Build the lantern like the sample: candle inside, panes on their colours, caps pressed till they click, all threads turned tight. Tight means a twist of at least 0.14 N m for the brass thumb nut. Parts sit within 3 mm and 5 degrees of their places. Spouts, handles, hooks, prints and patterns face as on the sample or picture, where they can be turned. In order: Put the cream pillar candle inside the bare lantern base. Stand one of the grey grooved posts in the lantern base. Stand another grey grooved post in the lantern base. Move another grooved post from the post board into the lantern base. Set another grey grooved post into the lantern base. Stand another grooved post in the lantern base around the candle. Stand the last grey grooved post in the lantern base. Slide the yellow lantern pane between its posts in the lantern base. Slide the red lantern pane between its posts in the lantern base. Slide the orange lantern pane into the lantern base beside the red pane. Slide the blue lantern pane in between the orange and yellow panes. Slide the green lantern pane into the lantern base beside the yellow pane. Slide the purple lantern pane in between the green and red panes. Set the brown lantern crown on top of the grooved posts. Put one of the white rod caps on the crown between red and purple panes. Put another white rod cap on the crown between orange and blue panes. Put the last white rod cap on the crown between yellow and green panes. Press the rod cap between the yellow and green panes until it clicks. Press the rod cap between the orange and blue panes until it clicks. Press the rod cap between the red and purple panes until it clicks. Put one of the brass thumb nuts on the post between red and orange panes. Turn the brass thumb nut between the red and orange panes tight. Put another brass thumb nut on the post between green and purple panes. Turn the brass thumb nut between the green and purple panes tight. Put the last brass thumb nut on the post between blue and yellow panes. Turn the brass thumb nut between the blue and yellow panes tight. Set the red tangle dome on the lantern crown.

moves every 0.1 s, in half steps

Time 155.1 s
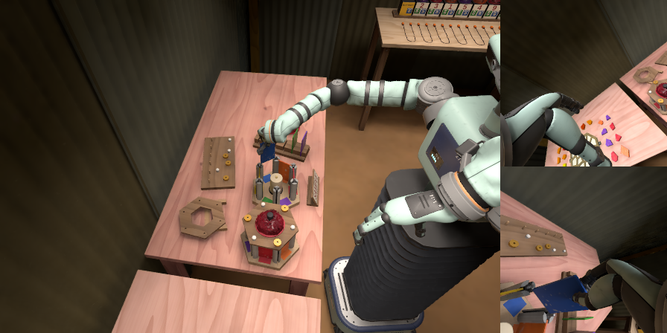C549 R511719468520596518452493587000t513533604i520546606m505546605e575672484 L553614310500600500600500504081t513510603i518411604m503410605e624619281

R504502503
hold
hold
hold
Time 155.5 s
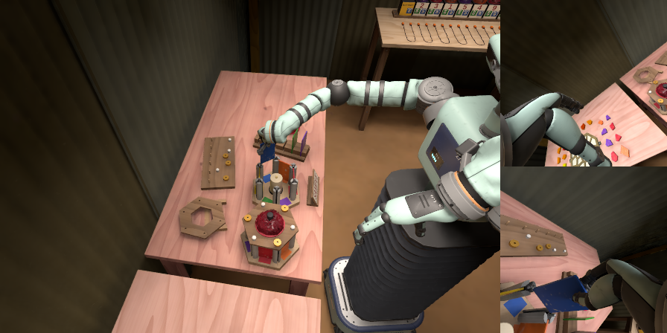C549 R511720468519596518452493587000t513533604i520546606m505546605e575672484 L553614310500600500600500504081t513510603i518411604m503410605e624619281

Rt501512495
R504496503
R506496503
hold
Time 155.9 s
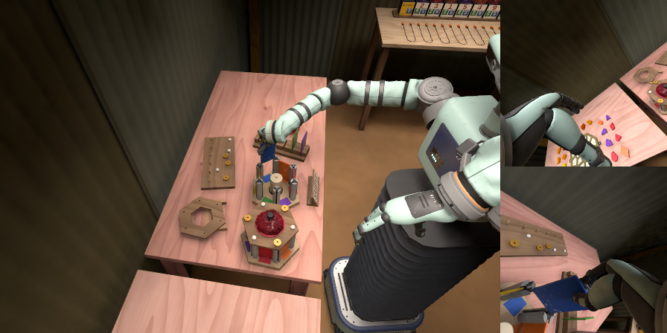C549 R511720468519596518452493587000t513533604i520546606m505546605e575672484 L553614310500600500600500504081t513510603i518411604m503410605e624619281

R504496503
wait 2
R504500501500502500500
R504504501502504502500
R506506501503504505500
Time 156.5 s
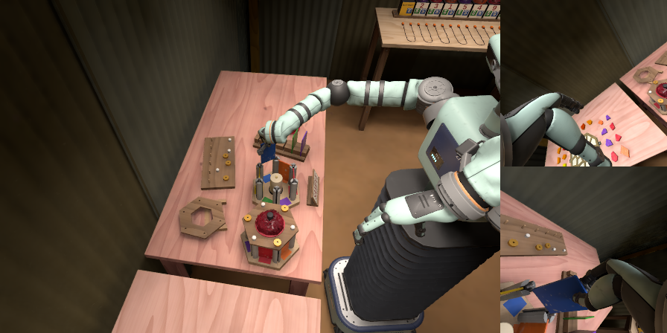C549 R511720469519596518453492588000t513533604i520546606m505546605e575672484 L553614310500600500600500504081t513510603i518411604m503410605e624619281

R506508501
R504508501
R504506501
R504506501
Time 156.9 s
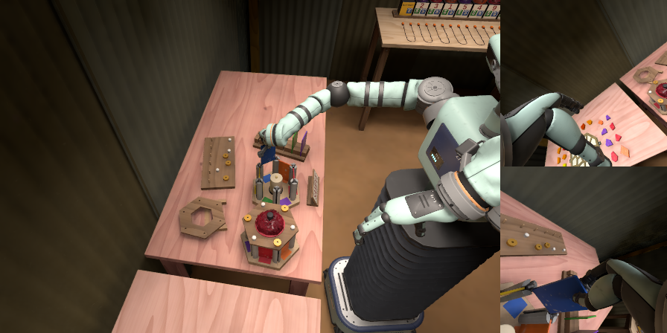C549 R511723469518596519454491588000t513533604i520546606m505546605e575674484 L553614310500600500600500504081t513510603i518411604m503410605e624619281

R502506500
R502506500
hold
hold
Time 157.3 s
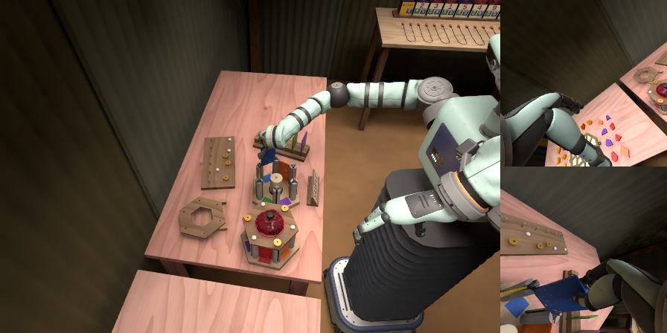C549 R511724468518596519454491588000t513533604i520546605m505546605e575674483 L553614310500600500600500504081t513510603i518411604m503410605e624619281

R504498503
hold
hold
R502506500
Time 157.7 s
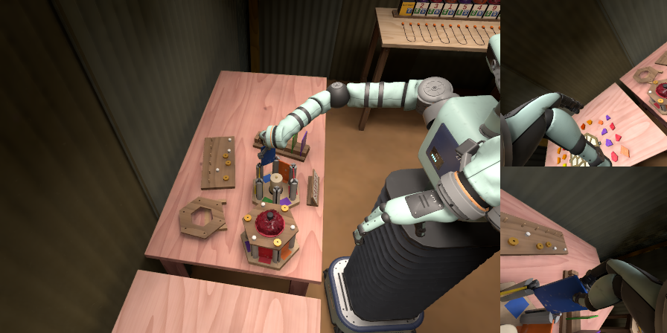C549 R511724469518596519454491588000t513533604i520546605m505546605e575675483 L553614310500600500600500504081t513510603i518411604m503410605e624619281

R502518500
R504536501502500500500
R504552503
R502568502
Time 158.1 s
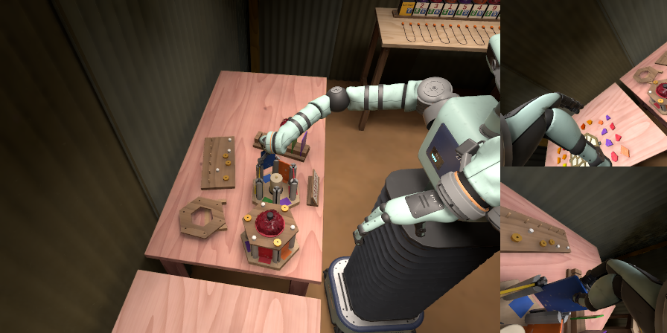C549 R511733469518596520454490588000t513533604i520546605m505546605e575679481 L553614310500600500600500504081t513510603i518411604m503410605e624619281

R504580501
R504570501
R504552501
R504534503
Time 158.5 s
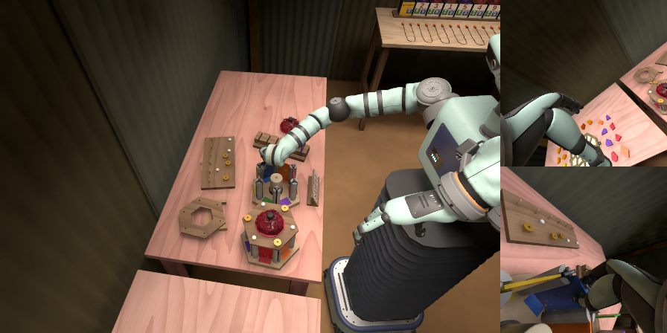C549 R511748469518596520454490588000t512533604i520545605m505546605e576687477 L553614310500600500600500504081t513510603i518411604m503410605e624619281

R502518502
R502506500
hold
hold
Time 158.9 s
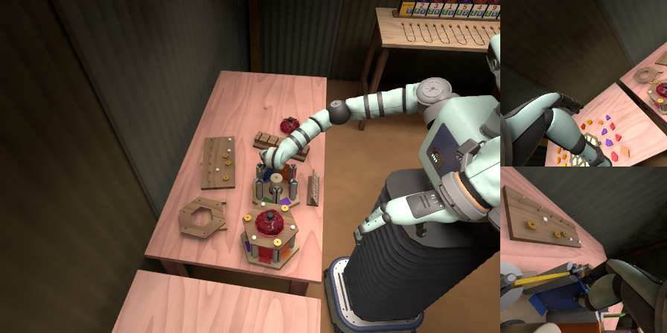C549 R511751469518596520454490588000t512533604i520545605m505546605e577688475 L553614310500600500600500504081t513510603i518411604m503410605e624619281

R502500502
Rt501510497i499494498m500495498
Rt501504499i500498499m500498499
Rt500499500i500501500m500501500
hold
Rt500498500i500502500m500502500
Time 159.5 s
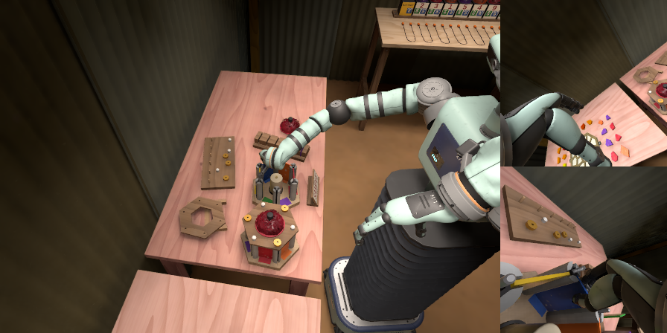C549 R511751469518596520454490588003t512532604i520547606m505547605e577688475 L553614310500600500600500504081t513510603i518411604m503410605e624619281

Rt500498500i500502500m500502500
Rt500496500i500505500m500505500
Rt501493500i500507500m500506500
Rt501495500
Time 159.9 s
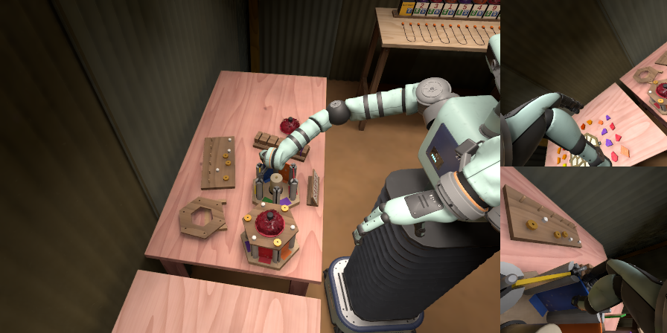C549 R511751469518596520454490588009t512529604i520550605m505550605e577688475 L553614310500600500600500504081t513510603i518411604m503410605e624619281

Rm500503500
hold
Rt500499500
hold
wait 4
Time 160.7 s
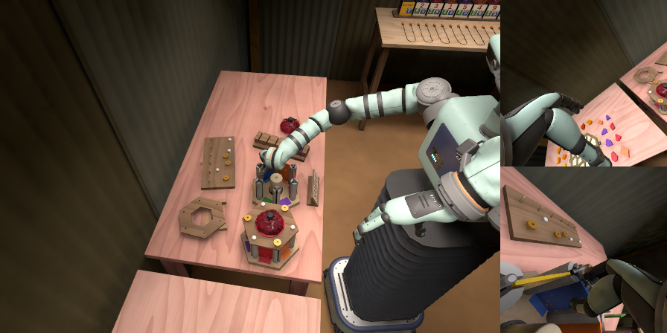C549 R511751469518596520454490588018t513524604i520555605m505554605e577688475 L553614310500600500600500504081t513510603i518411604m503410605e624619281

R504488501
R504476501
R502458502
R502442502
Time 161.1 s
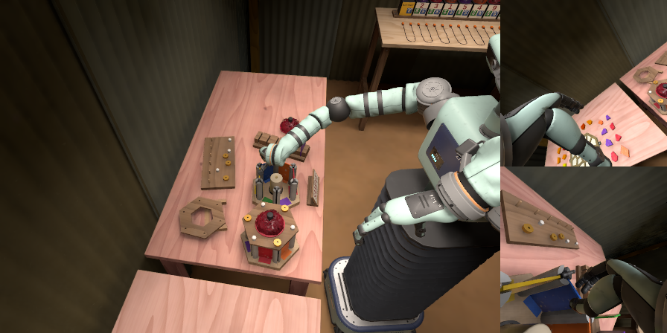C549 R511745469518596520454490588018t513524604i520555605m505554605e576686477 L553614310500600500600500504081t513510603i518411604m503410605e624619281

R504444501500498502500
R504458503498498502500t500498500i500502500m500502500
R496464499493492505500t500493500i500507500m500508500
R485464493488484510500t500489500i500511500m500511500
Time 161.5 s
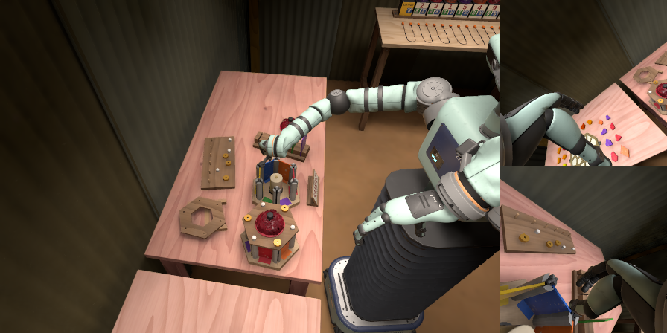C549 R510736468514598517450492586025t513521604i520559606m505559605e577682482 L553614310500600500600500504081t513510603i518411604m503410605e624619281

R474474487484478511500
R466490483481476513500
R472506487481476513500
R483522493482476511500
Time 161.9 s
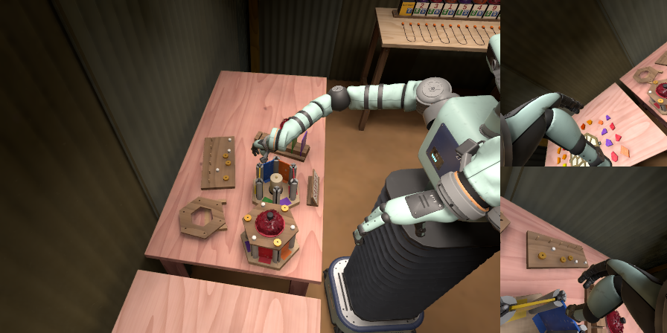C549 R503735464503600506436498576040t513513604i520566606m505565605e578681487 L553614310500600500600500504081t513510603i518411604m503410605e624619281

R494530499486484508500
R500530502491492504500
R502528500
R502524500
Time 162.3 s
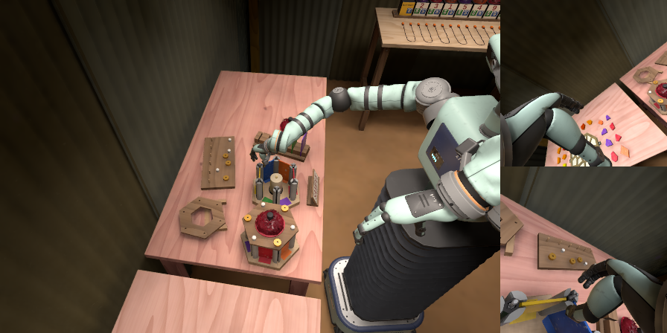C549 R502742464500600500431500573040t513513604i520566606m505566605e580684489 L553614310500600500600500504081t513510603i518411604m503410605e624619281

R504522501
R504520501t500502500i500498500m500498500
R502520502t500505500i500495500m500495500
R502520502t500505500i500495500
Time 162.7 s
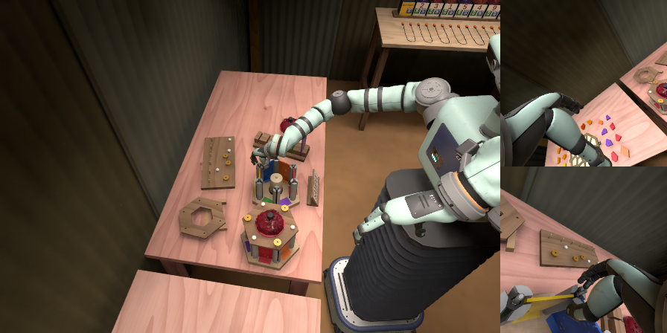C549 R502748464500600500431500573034t513516604i520563606m505563605e580686488 L553614310500600500600500504081t513510603i518411604m503410605e624619281

R504512501t500505500i500494500m500495500
Rt500504500i500494500m500495500
Rt500504500i500494500m500495500
Rt500499500i500494500m500495500
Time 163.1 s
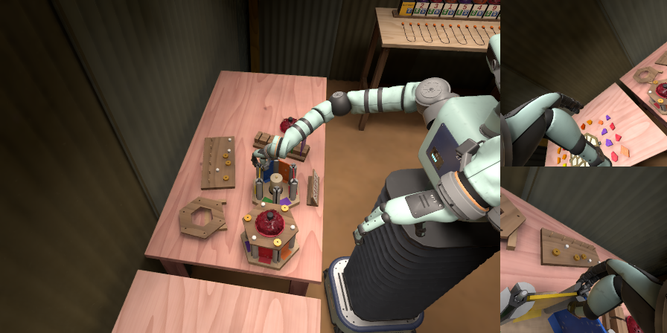C549 R503749464500600500431500573026t513519605i520557606m505558605e580687487 L553614310500600500600500504081t513510603i518411604m503410605e624619281

Ri500499500m500497500
Rt500505499i499497499m500499499
Rt501512497i499496498m500497498
Rt501516497i499493498m500495498
R502496500
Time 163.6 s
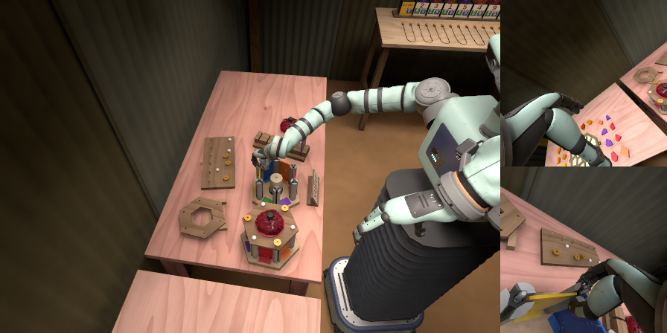C549 R503749464500600500431500573024t513520604i520556605m505556605e580687487 L553614310500600500600500504081t513510603i518411604m503410605e624619281

R502496500500504500500
R502496500500510500500t501509498i499494499m500496499
R502496502500512500500
R502498502500512500500
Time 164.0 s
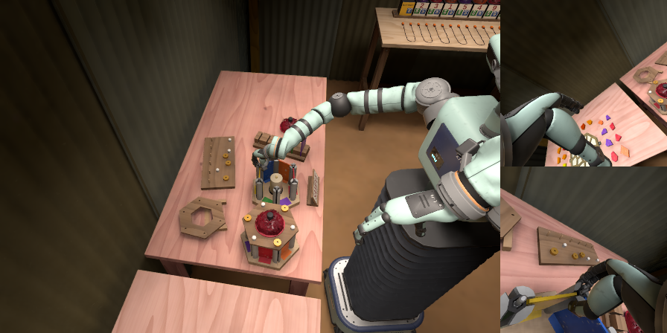C549 R503749464500600500436500577024t513520604i520556606m505556605e580688485 L553614310500600500600500504081t513510603i518411604m503410605e624619281

R502498500500508500500
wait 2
Rt501508499i499496499m500497499
Rt500503500i500498500m500499500
Rt500499500i500501500m500501500
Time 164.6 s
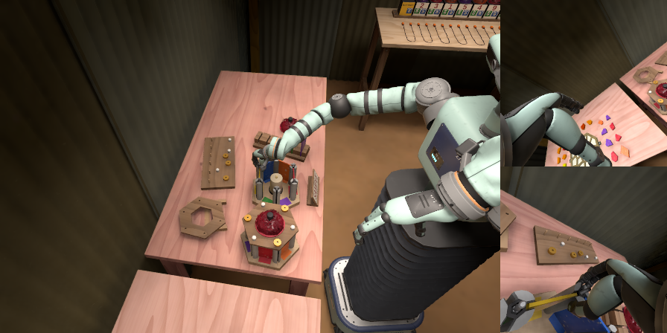C549 R503749464500600500439500579024t513519605i520556606m505556605e579688484 L553614310500600500600500504081t513510603i518411604m503410605e624619281

Ri500501500
Rt500498500i500502500m500502500
Rt500498500i500503500m500503500
Rt500496500i500505500m500506500
Rt500494500i500508500m500507500
Rt500497500
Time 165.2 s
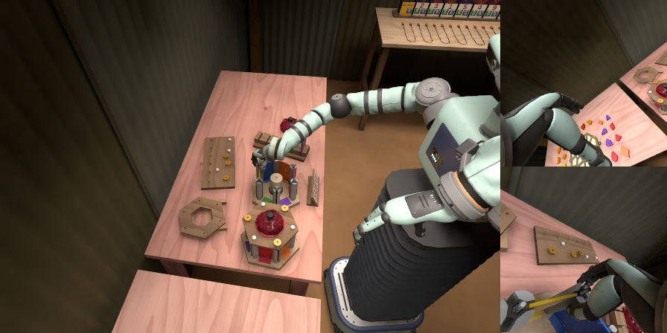C549 R502749464500600500439500579035t512514605i520562606m505562605e579688484 L553614310500600500600500504081t513510603i518411604m503410605e624619281

hold
hold
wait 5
R502496500
R502486500
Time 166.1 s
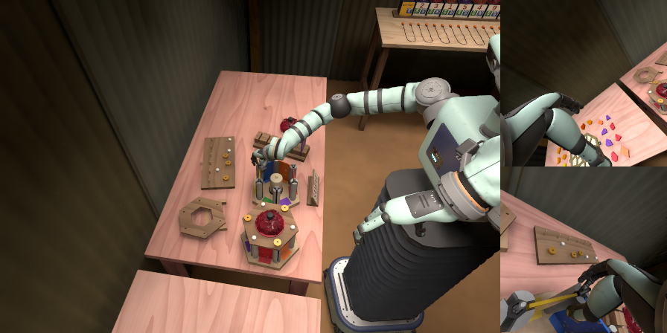C549 R502749464501600500439500579040t512513605i520566606m505565605e579688484 L553614310500600500600500504081t513510603i518411604m503410605e624619281

R502472502
R502456502
R504446501t500503500i500497500m500498500e497472514
R509446506502494498500t500507500i500494500m500493500
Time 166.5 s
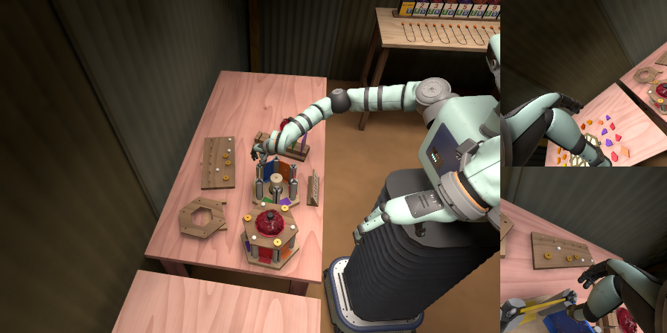C549 R502741464500600500439500579039t512513605i520565606m505565605e579684487 L553614310500600500600500504081t513510603i518411604m503410605e624619281

R513450515505488495500i500494500m500490500
R530458534507480493500t500505500i500493500m500495500
R548464558512474492500t500505500i500494500m500495500
R561474575512472490500t500504500
